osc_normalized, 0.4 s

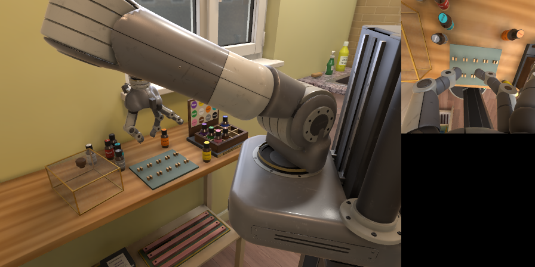R 498 -204 141, 5 -10 -99, -52 -85 6, 27, tips 0 -26 175, 30 124 157, 0 24 178, -30 125 157. Base. Camera 116 515 543, 23 -86 -45, -97 -26 -1

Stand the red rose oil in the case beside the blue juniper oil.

[0.602, -0.071, 0.000, -0.030, -0.064, 0.025, 0.65, 0.000, 0.000, 0.000, 0.000, 0.000, 0.000, 0.000, 0.000, 0.000, 0.000, 0.000, 0.000, 0.000, 0.000, 0.000]
